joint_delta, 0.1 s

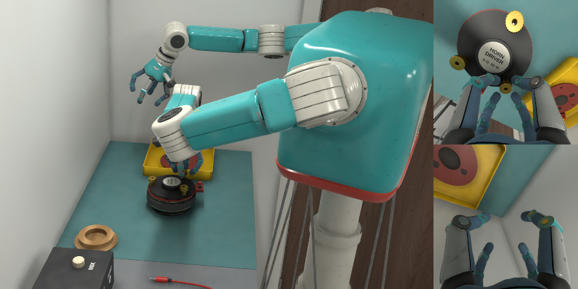R joints 67 27 -52 59 56 -71 28, 662 -157 212, 40 11 -91, 89 18 42, 70, tips 0 -41 123, 42 0 123, 0 42 123, -41 0 123. L joints 61 9 -67 71 -121 86 86, 437 -6 92, 0 -1 -100, 96 29 0, 30, tips 0 22 123, 21 0 123, 0 -22 123, -22 0 123. Torso joints 614. Base. Camera -169 1128 801, 37 -82 -44, -90 -44 7

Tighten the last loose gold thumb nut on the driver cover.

R500500500500500500500499t500500500i500500500m500500500r500500500 L477490534502463523762500i500500500m500500500r500500500 B500500500
